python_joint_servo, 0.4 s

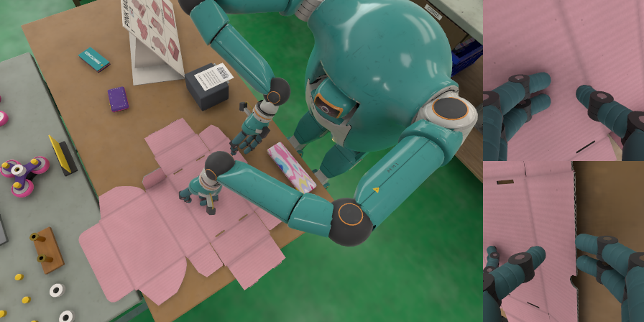R joints 115 46 -103 135 -126 75 121, 397 -57 852, 45 4 -89, -89 -4 -45, 28, tips 0 -26 146, 12 19 145, -12 20 146. L joints 101 36 -85 82 -106 64 49, 592 5 825, 30 -12 -95, 87 -37 32, 23, tips 0 21 145, 12 -20 147, -12 -20 147. Torso joints 432. Base. Camera 653 271 1678, -26 -32 -91, -84 54 5
right.servo_j([2.004, 0.796, -1.792, 2.357, -2.205, 1.315, 2.104])
right.gripper.move(0.028)
right.move_thumb(0.000, -0.026, 0.146)
right.move_index(0.012, 0.019, 0.145)
right.move_middle(-0.012, 0.020, 0.146)
left.servo_j([1.770, 0.630, -1.477, 1.428, -1.851, 1.119, 0.860])
left.gripper.move(0.023)
left.move_thumb(0.000, 0.021, 0.145)
left.move_index(0.012, -0.020, 0.147)
left.move_middle(-0.012, -0.020, 0.147)
torso.move(0.432)
base.move(0.000, 0.000, 0.000)

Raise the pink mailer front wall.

right.servo_j([1.984, 0.792, -1.812, 2.296, -2.230, 1.278, 2.069])
right.gripper.move(0.033)
right.move_thumb(0.000, -0.026, 0.145)
right.move_index(0.012, 0.025, 0.147)
right.move_middle(-0.012, 0.025, 0.146)
left.servo_j([1.748, 0.619, -1.493, 1.421, -1.864, 1.103, 0.864])
left.gripper.move(0.046)
left.move_index(0.012, -0.036, 0.151)
left.move_middle(-0.012, -0.049, 0.151)
torso.move(0.431)
